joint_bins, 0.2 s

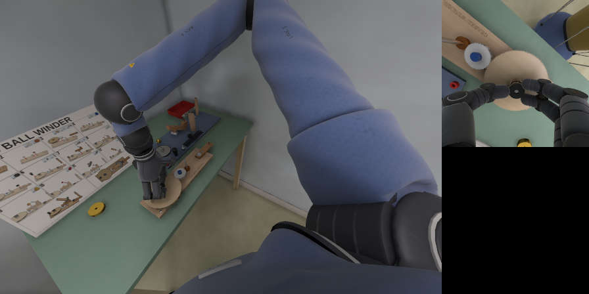R joints 115 17 -108 132 -66 11 47, 498 29 66, -1 1 -100, -92 40 1, 19, tips 0 -21 157, 15 20 160, -15 21 160. Torso joints 589. Base. Camera 129 -41 577, 63 -32 -70, -45 -89 0

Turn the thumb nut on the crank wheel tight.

126 129 130 128 126 127 201 7 128 127 128 128 128 128 128 128 128 129 128 128 128
